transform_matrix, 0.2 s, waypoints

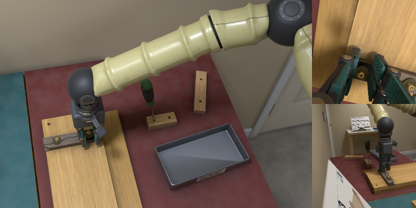R 795 20 75, 1 1 -100, 41 91 1, 24. Base. Camera 274 316 1099, 39 -41 -82, -64 -77 8
matrix: -0.911 0.413 0.009 0.795 0.413 0.910 0.008 0.020 -0.005 0.011 -1.000 0.075; gripper: 0.024
base: 0.000 0.000 0.000

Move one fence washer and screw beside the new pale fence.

matrix: -0.908 0.419 0.001 0.795 0.419 0.908 -0.002 0.020 -0.002 -0.002 -1.000 0.079; gripper: 0.016
